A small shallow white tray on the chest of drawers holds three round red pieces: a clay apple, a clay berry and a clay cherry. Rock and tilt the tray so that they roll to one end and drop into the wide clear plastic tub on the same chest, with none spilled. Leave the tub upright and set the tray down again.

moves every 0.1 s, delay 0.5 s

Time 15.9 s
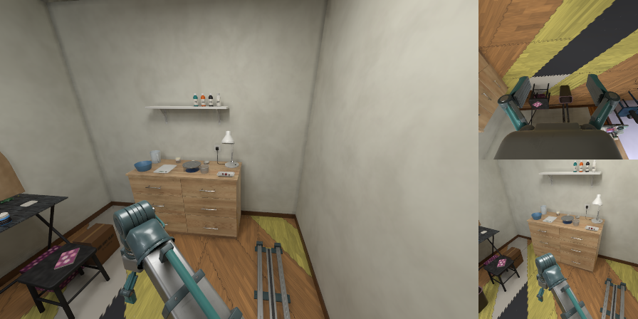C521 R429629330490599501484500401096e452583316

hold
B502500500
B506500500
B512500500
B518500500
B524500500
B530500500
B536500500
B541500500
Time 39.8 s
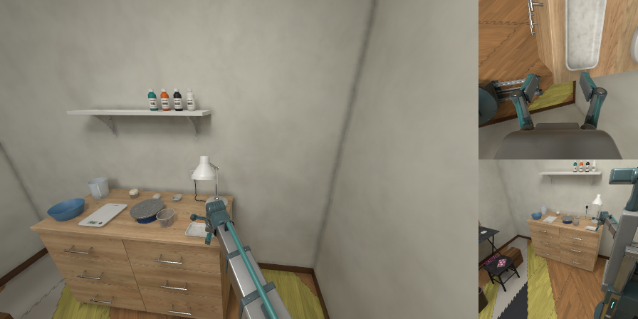C521 R461665408478592533512469594077e485617367

R500500500
hold
hold
hold
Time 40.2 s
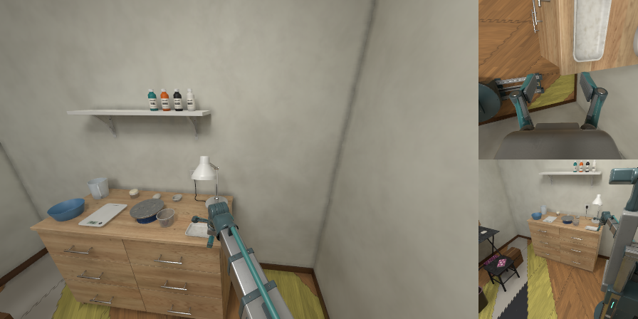C521 R465662402478592533512469594077e488615361

hold
hold
hold
hold
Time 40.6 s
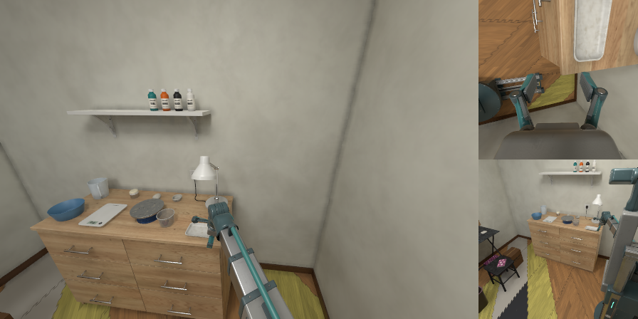C521 R465662401478592532512470594077e488615361

hold
hold
hold
hold
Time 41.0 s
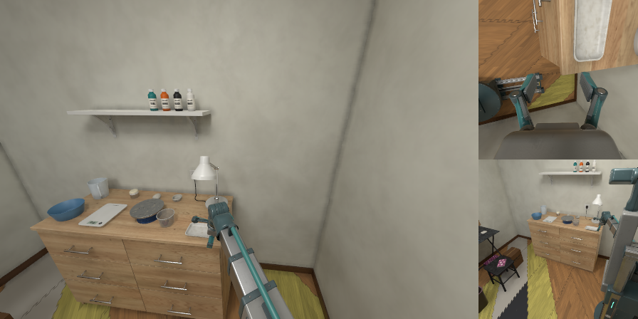C521 R465662401478592532512470594077e488615361

done
